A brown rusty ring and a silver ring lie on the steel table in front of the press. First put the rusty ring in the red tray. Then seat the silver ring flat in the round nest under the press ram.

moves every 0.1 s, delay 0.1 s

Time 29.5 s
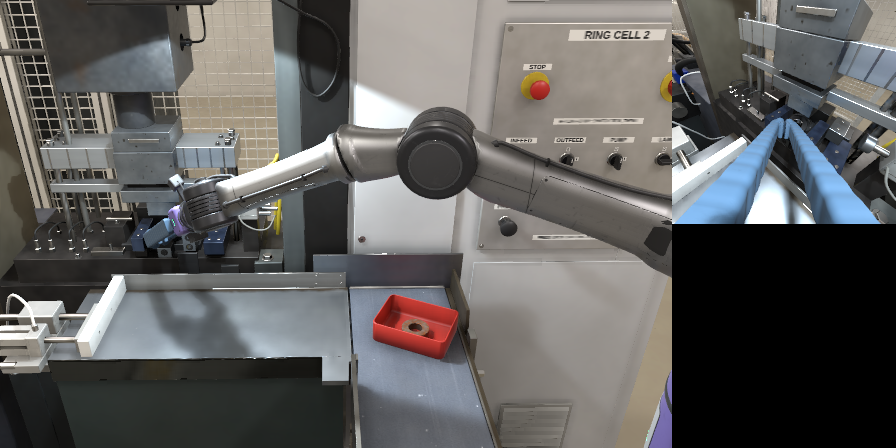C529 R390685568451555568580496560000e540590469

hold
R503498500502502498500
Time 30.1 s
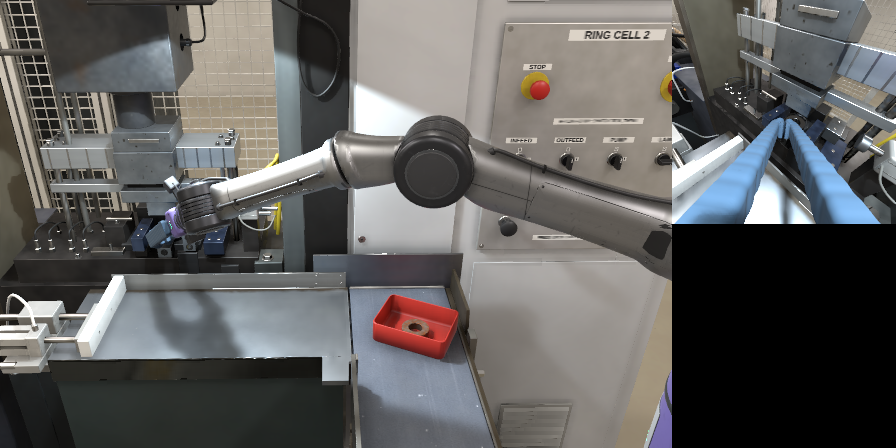C529 R392685569455555571581492558000e539593468

R499498508
R500498505
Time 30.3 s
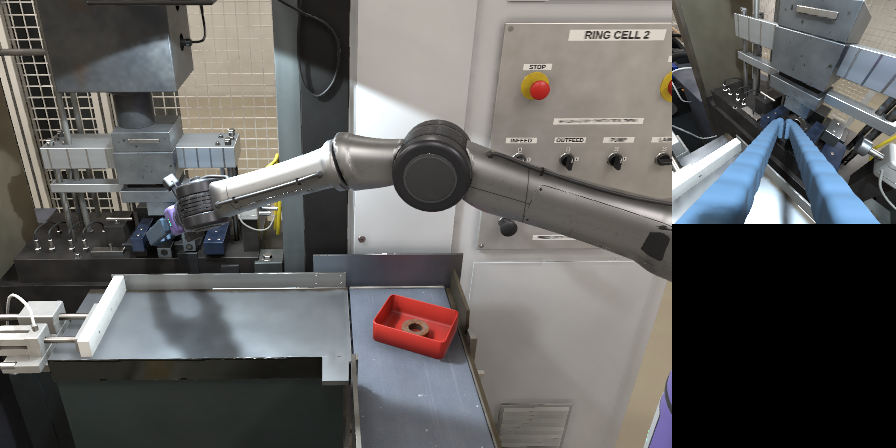C529 R391685572456555571582491557000e538596469

hold
hold
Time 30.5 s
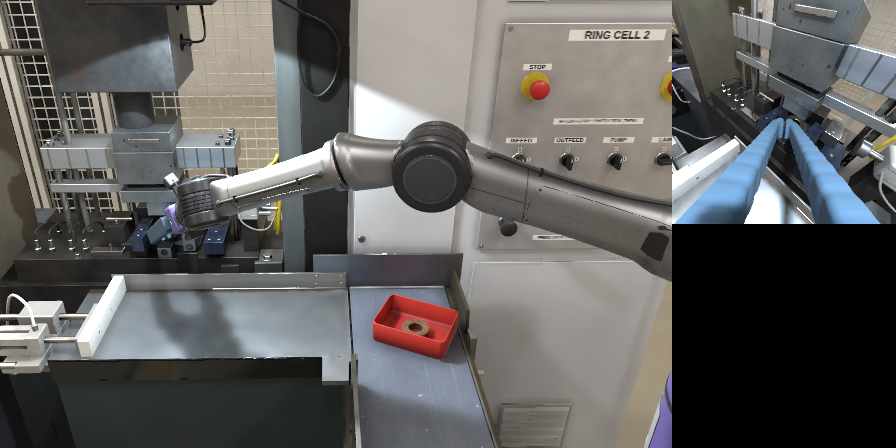C529 R391685572456555571582491557000e538596470

hold
R500498504
R498498508
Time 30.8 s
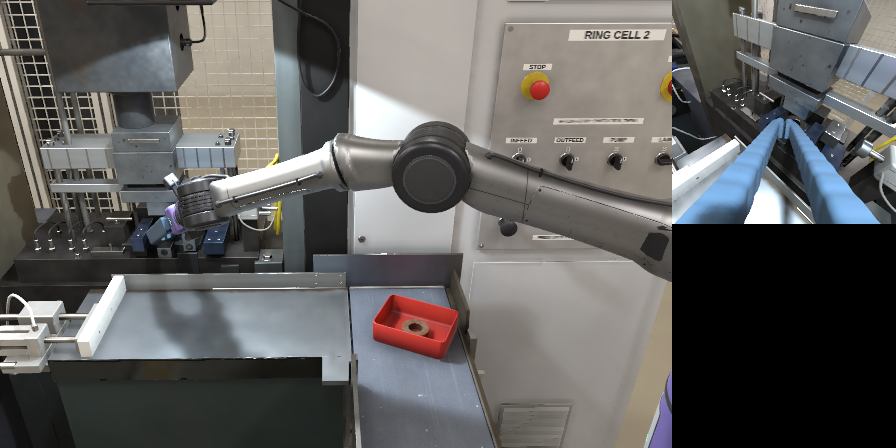C529 R391685572456554571582491557000e538596470

R498498510
R498498508
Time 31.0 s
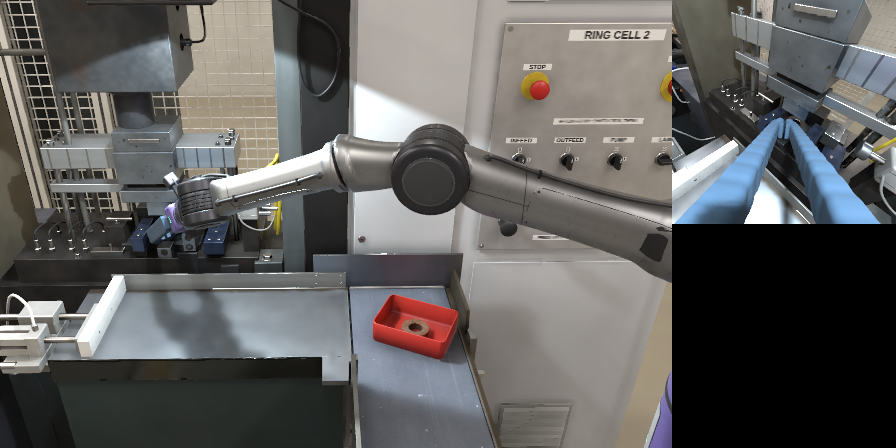C529 R391685574456555571582491557000e538598471

R499497506
R499498505
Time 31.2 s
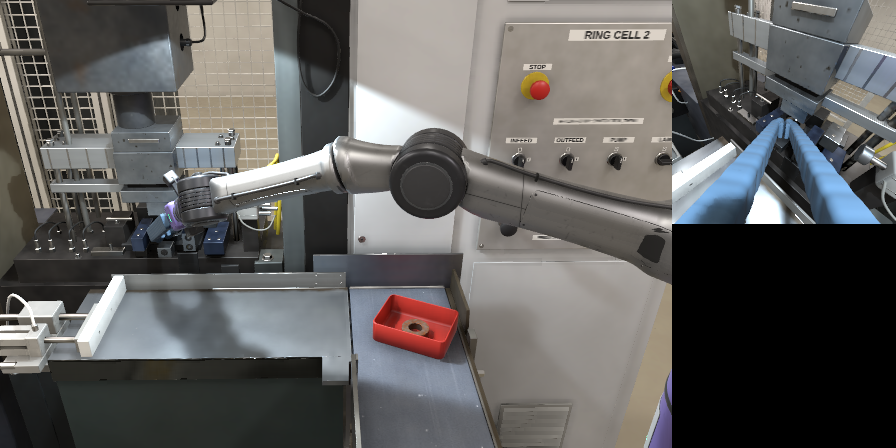C529 R390685577456555571582491557000e538601472

R499498502
hold
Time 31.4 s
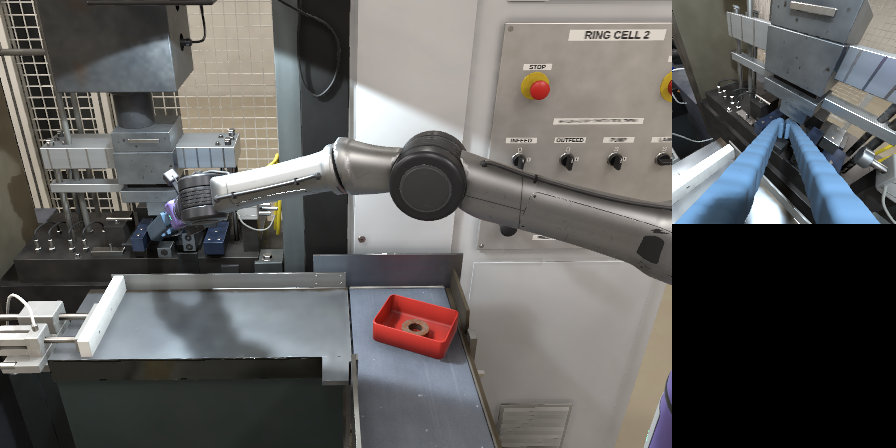C529 R390685577456555571582491557000e538602472

hold
hold
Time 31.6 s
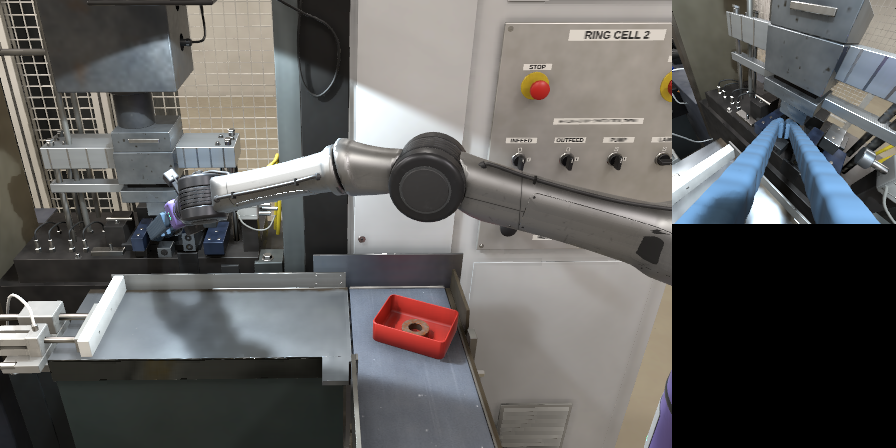C529 R390685577456555571582491557000e538602472

R502497491
R503495481
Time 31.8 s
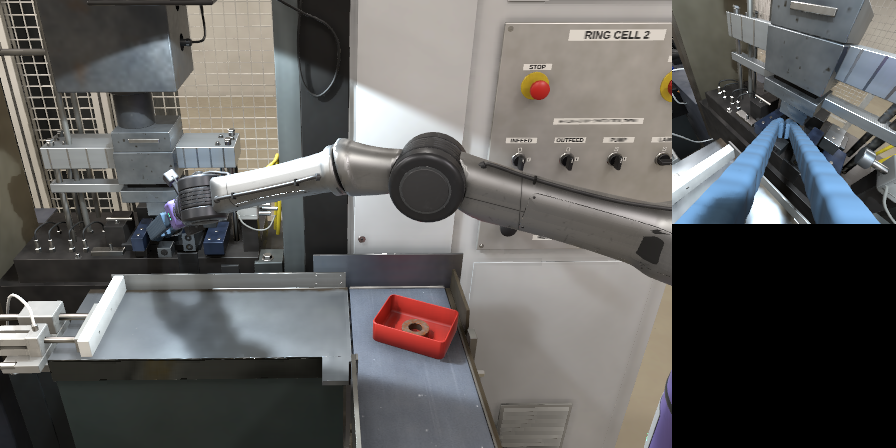C529 R390685577456554571582491557000e538602472

R505492472
R507493468500501499522
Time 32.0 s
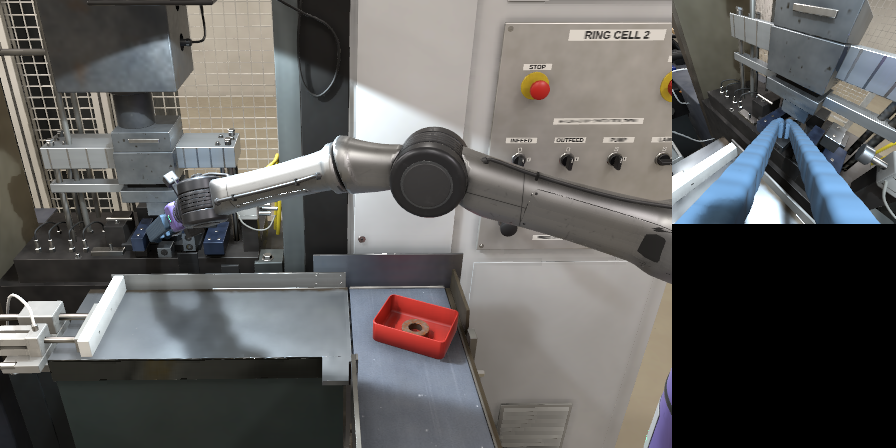C529 R390684572455554571581492558000e538595468

R511492467
R514489464500500500540
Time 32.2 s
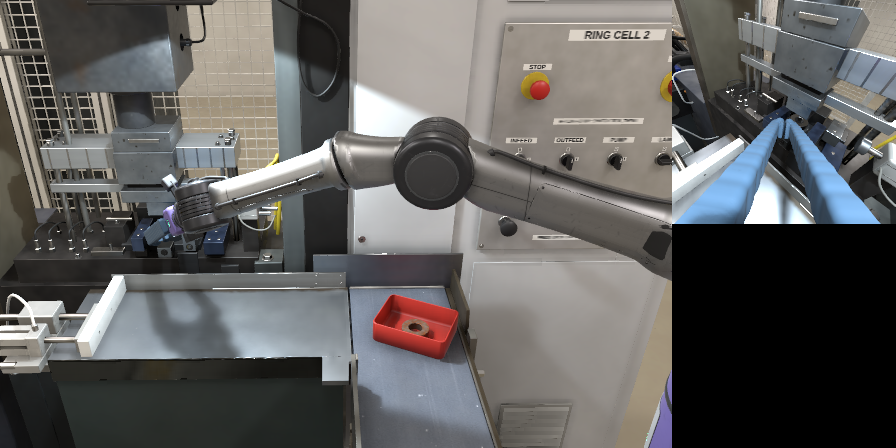C529 R391684567455554572582491557006e538593466

R521485462499500500540
R525484460499501499540
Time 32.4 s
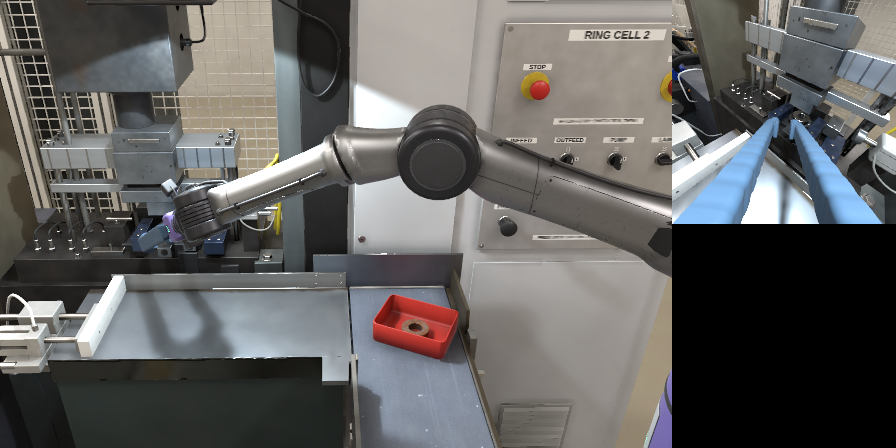C529 R394682559455553572581491557038e540585462

R524485464499501498535
R521487469499501498532
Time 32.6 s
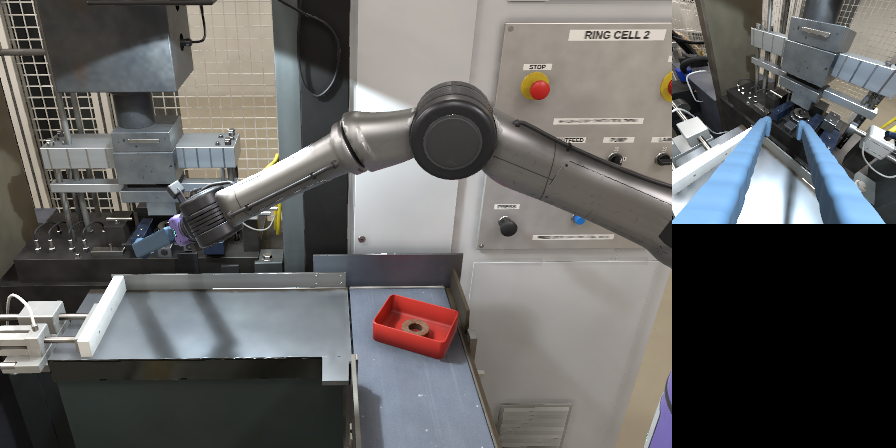C529 R400678548454553572581492558086e544571455

R516490478
R511493485
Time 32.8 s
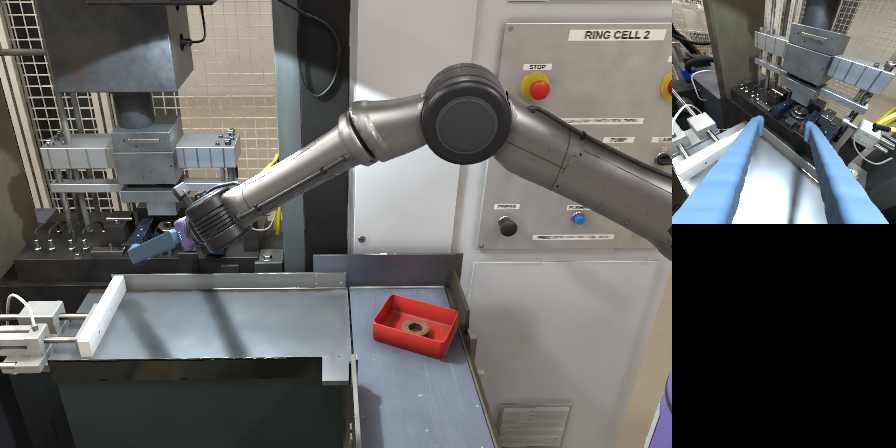C529 R403676544454553571581492558110e546568453

R506496493
hold
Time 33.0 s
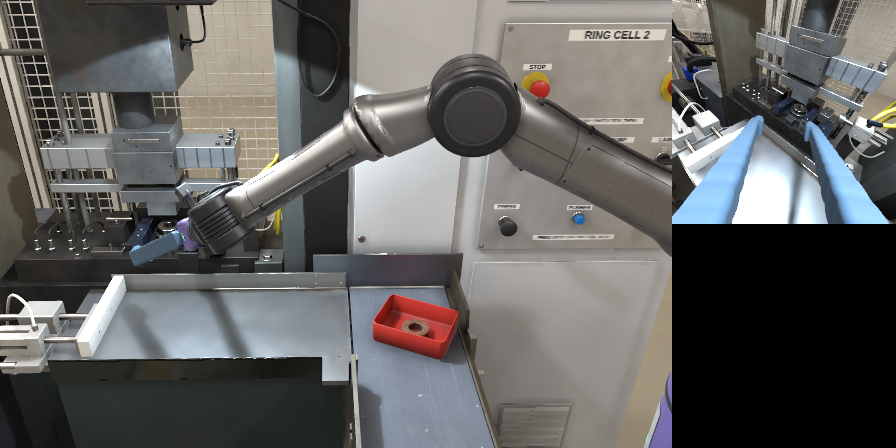C529 R405675540455553571581491558110e547565451

hold
hold
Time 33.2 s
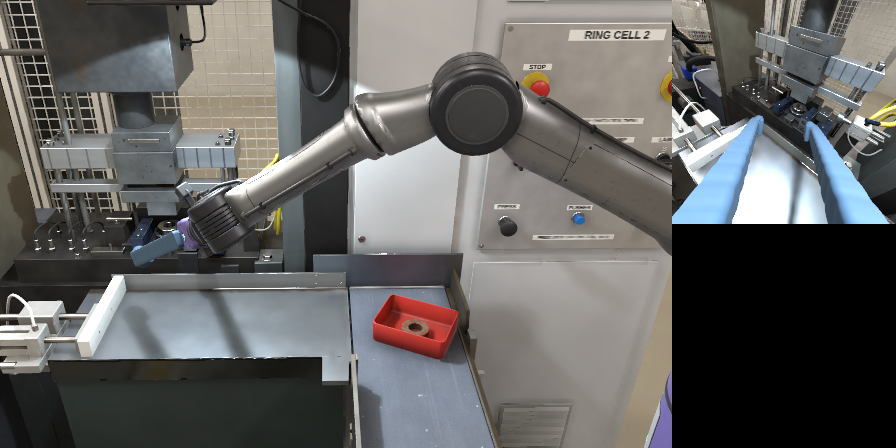C529 R406675540456554571581491557110e547565451

hold
hold
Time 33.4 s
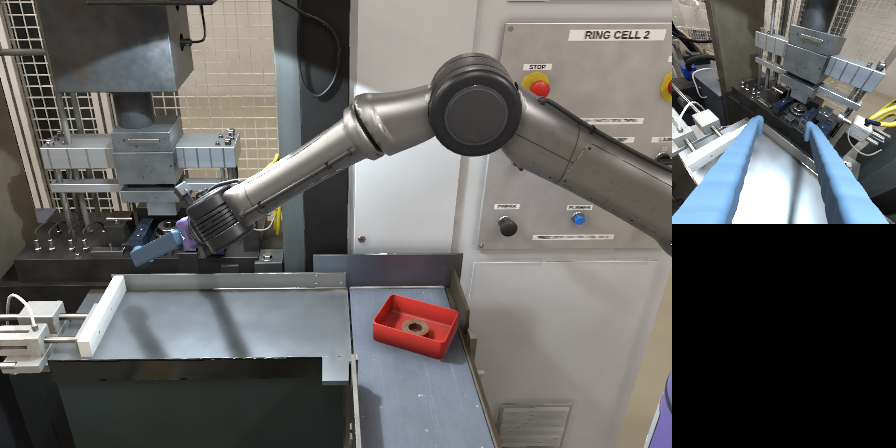C529 R406675540456554571581491557110e547565451

hold
hold
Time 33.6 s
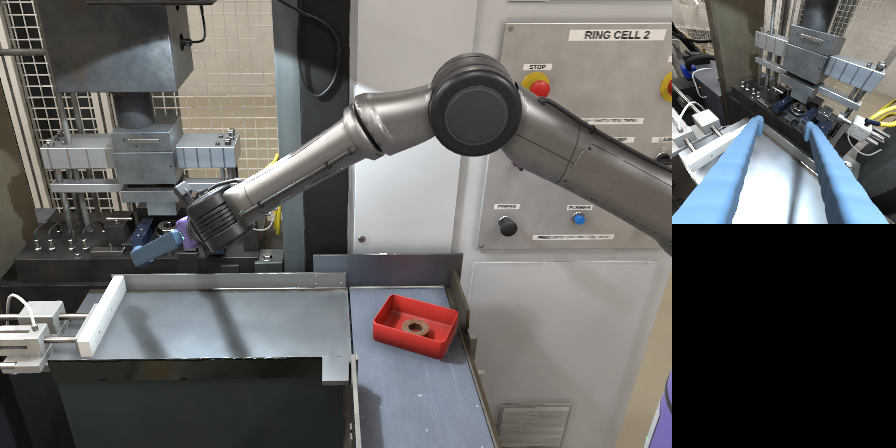C529 R406675540456554571582491557110e547565451

hold
hold
